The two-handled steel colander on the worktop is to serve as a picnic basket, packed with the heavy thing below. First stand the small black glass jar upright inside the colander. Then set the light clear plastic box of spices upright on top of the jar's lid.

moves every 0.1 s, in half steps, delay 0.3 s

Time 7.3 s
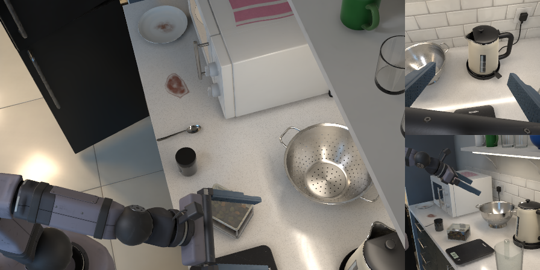C558 R509773357581557513504517401128e377719361

hold
R501508518502498499500
R499520544506496499500
R498532572509492500500
R497540591512490500500
R494546601510490501500
R489548602508490502500
R482550601509490504500
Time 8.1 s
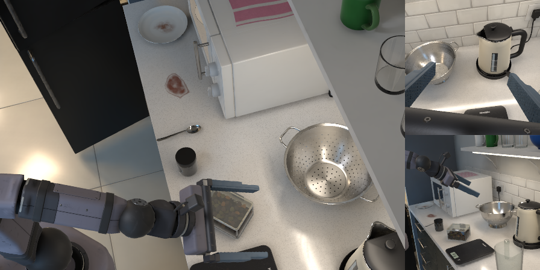C558 R509778368581556519508521403128e377719360

R476552598506490506500
R468552595504492507500
R463552591502492508497
R455554588500490509500
R450554584496490509489
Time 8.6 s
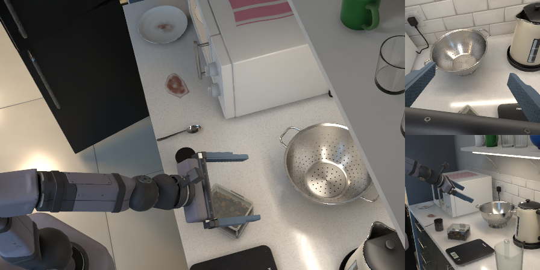C558 R504793397576558529515528405128e384718356

R443556579494490510500
R436556574492492511492
R429558566488490511500
R424558562487490509492
R421558555485490510500
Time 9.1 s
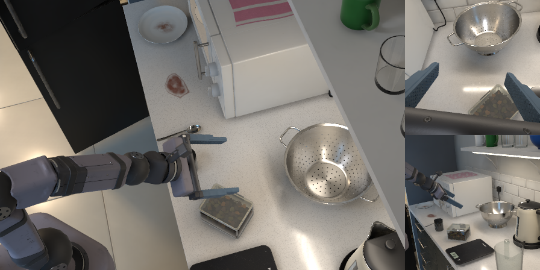C558 R492807417570564533520526406109e390718357

R418556549482488510492
R415554544481488508500
R409554538479488507495
R414550531481488506500
R423544526480490504500
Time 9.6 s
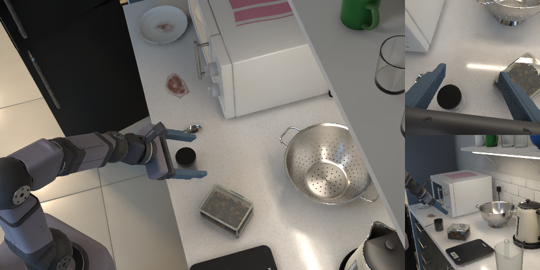C558 R470822432561574528527514405093e395718364

R448530517486492503500
R477514508
hold
R501500497
hold
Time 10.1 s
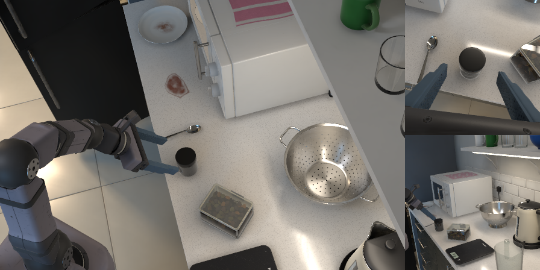C558 R451833439557580521535499406088e396720374

R510514506
R526536511
R541556516
R549566519
R545562519500500500500
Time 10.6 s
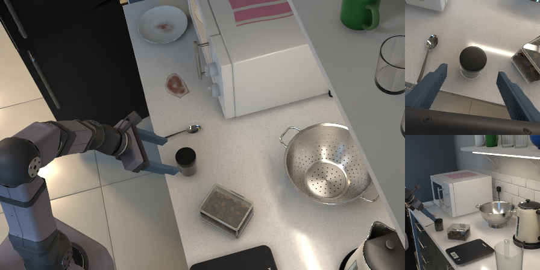C558 R453835439556580521535500406088e397720375

R535550515
R522530511
hold
hold
R499498498500500500460
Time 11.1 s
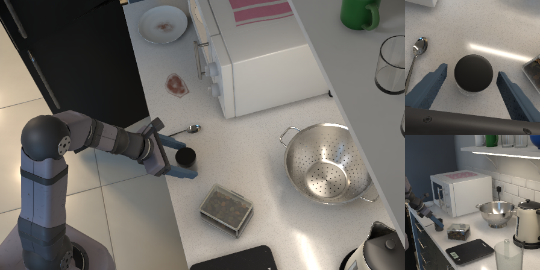C558 R464850444556580521535500406088e407727392

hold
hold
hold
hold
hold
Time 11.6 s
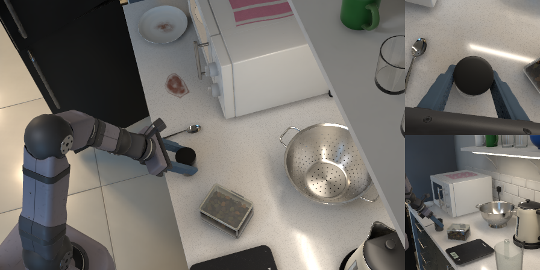C558 R464851444556580521535500406058e408728393

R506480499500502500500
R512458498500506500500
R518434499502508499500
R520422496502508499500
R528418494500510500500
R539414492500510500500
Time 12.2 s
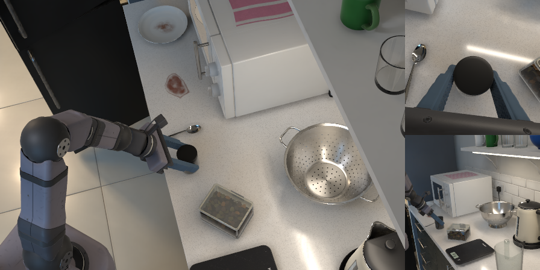C558 R466845444557580519532500405059e407727390

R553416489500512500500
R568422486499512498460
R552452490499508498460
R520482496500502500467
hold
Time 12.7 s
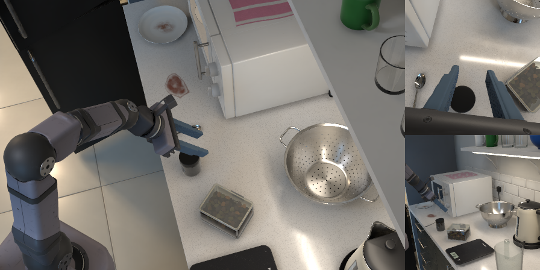C558 R477823441558580514523501403047e403721378

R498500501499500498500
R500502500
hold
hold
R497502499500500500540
